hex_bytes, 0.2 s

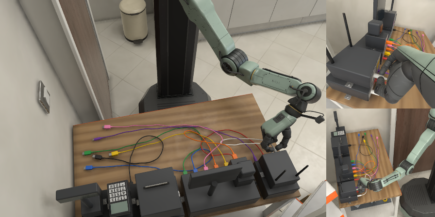R 432 1021 459, 8 88 -47, -99 0 -17, 0, tips 22 43 128, 24 68 131, 8 54 76, -14 52 67. Base. Camera 1108, -1 84 55, 100 2 0

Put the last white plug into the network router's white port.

800800800800800800FDC8017EA7FA80081C7FE800800800800800800800800800
